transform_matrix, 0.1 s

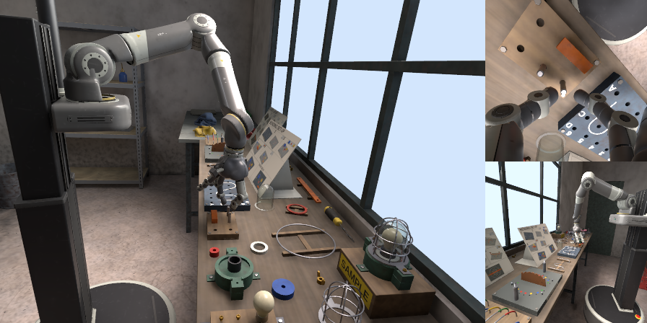R 463 -174 77, -3 7 -100, -44 90 8, 22, tips 0 -24 176, 30 122 160, 0 21 178, -30 124 158. Base. Camera 148 -1012 531, 37 87 -32, 93 -37 6
matrix: -0.898 -0.439 -0.032 0.463 -0.441 0.895 0.069 -0.174 -0.002 0.076 -0.997 0.077; gripper: 0.022; thumb: 0.000 -0.024 0.176; index: 0.030 0.122 0.160; middle: 0.000 0.021 0.178; ring: -0.030 0.124 0.158
base: 0.000 0.000 0.000

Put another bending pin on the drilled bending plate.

matrix: -0.898 -0.439 -0.029 0.463 -0.440 0.896 0.063 -0.177 -0.001 0.069 -0.998 0.061; index: 0.030 0.126 0.156; middle: 0.000 0.022 0.178; ring: -0.030 0.125 0.157
